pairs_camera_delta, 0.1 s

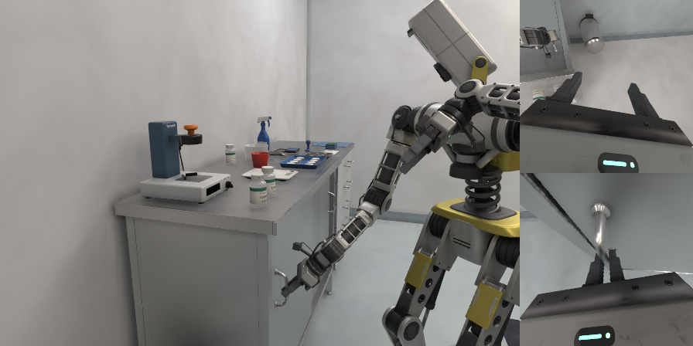R 85 389 1177, -69 68 23, 12 -21 97, 11. L 335 -22 821, -69 72 8, -33 -22 -92, 83. Camera 1257, -2 -98 -21

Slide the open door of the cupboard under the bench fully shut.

R: position x=+0 y=+0 z=+0 rotation rx=+0.7 ry=+0.0 rz=-0.2 grip=+33 | L: position x=+0 y=+0 z=+0
